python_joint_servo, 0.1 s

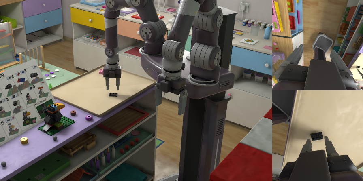R joints 69 25 65 90 -16 0 -108, 153 -429 811, 0 1 -100, 82 -57 -1, 46. L joints 21 4 9 133 0 34 -3, 301 280 1075, 0 0 -100, 30 -95 0, 94. Torso joints 776. Base. Camera 1082 1265 1777, -48 -75 -45, -85 53 1
right.servo_j([1.200, 0.445, 1.139, 1.568, -0.287, -0.001, -1.882])
right.gripper.move(0.046)
left.servo_j([0.364, 0.062, 0.162, 2.329, -0.003, 0.590, -0.057])
left.gripper.move(0.094)
torso.move(0.776)
base.move(0.000, 0.000, 0.000)

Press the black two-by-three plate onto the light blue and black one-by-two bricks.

right.servo_j([1.199, 0.449, 1.189, 1.516, -0.284, -0.001, -1.875])
